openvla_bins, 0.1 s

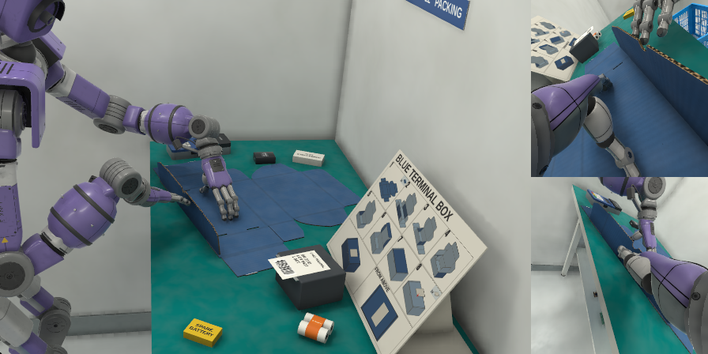R -273 119 1484, -2 86 52, 51 -44 74, 28, tips 55 104 74, 26 141 101, 4 154 102, -18 145 97. L -142 85 1665, -5 90 43, -47 -40 79, 96, tips 15 37 106, 21 -130 107, 4 -131 108, -13 -131 104. Base. Camera 1646, 6 -89 -45

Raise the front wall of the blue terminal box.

131 127 130 128 128 128 75 128 128 128 128 128 128 128 128 128 128 128 128 128 128 128 128 128 128 255 128 128 128 128 128 128 128 128 128 128 128 128 128 128 128
